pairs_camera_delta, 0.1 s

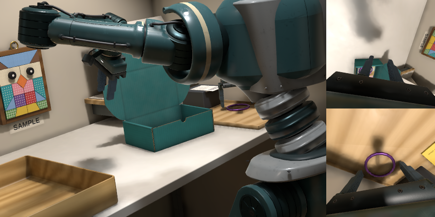R 280 -26 1969, 11 89 44, -99 14 -5, 104. L -166 -50 1511, -16 82 55, -60 -52 61, 40. Base. Camera 1273, -12 -97 -23

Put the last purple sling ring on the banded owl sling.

R: position x=+1 y=+9 z=+2 rotation rx=-0.1 ry=-0.1 rz=+0.5 | L: position x=+0 y=+0 z=+0
